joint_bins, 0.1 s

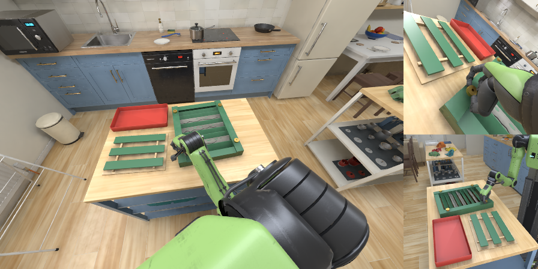R joints 2 1 123 -88 2, 465 -162 52, 0 0 -100, 100 -2 0, 5, tips 6 32 107, 29 60 108, 6 45 72, -10 41 64. Torso joints 752. Base. Head -35 52. Camera 111 -43 650, 51 -35 -79, -57 -82 0

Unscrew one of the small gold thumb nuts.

128 128 128 128 128 24 128 127 128 128 129 128 128 128 128 128 128 128 128 128 128 128 128 128
